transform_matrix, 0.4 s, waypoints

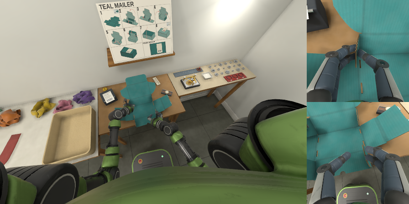R 431 -88 82, 76 -2 -65, -3 -100 0, 34, tips 0 -26 145, 12 25 146, -12 25 147. L 574 109 65, 72 -1 -70, -1 -100 0, 0, tips 0 5 144, 12 -9 147, -12 -8 146. Base. Camera 97 -13 851, 51 -10 -86, -19 -98 0
right matrix: 0.648 -0.029 0.761 0.431 -0.019 -1.000 -0.021 -0.088 0.762 -0.001 -0.648 0.082; gripper: 0.034; thumb: 0.000 -0.026 0.145; index: 0.012 0.025 0.146; middle: -0.012 0.025 0.147
left matrix: 0.697 -0.007 0.717 0.574 -0.002 -1.000 -0.008 0.109 0.717 0.004 -0.697 0.065; gripper: 0.000; thumb: 0.000 0.005 0.144; index: 0.012 -0.009 0.147; middle: -0.012 -0.008 0.146
base: 0.000 0.000 0.000

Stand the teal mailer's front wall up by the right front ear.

right matrix: 0.647 -0.012 0.763 0.433 -0.009 -1.000 -0.009 -0.087 0.763 -0.001 -0.647 0.082; thumb: 0.000 -0.026 0.146; index: 0.012 0.024 0.146
left matrix: 0.623 -0.013 0.782 0.561 -0.011 -1.000 -0.008 0.111 0.782 -0.004 -0.624 0.046; thumb: 0.000 -0.021 0.128; index: 0.012 0.014 0.134; middle: -0.012 0.014 0.135
